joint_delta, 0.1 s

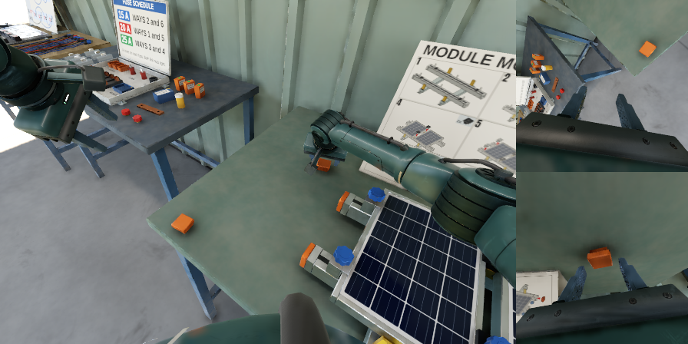R joints 74 7 -83 45 47 -65 60, 697 -108 40, 50 -15 -85, 24 97 -3, 60. L joints 87 82 -67 124 80 -83 130, 440 351 265, 51 0 -86, -86 3 -51, 54. Torso joints 396. Base. Head 8 43. Camera 111 12 509, 72 11 -68, 15 -99 0

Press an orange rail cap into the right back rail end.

R492491501478497515493500 B500500500
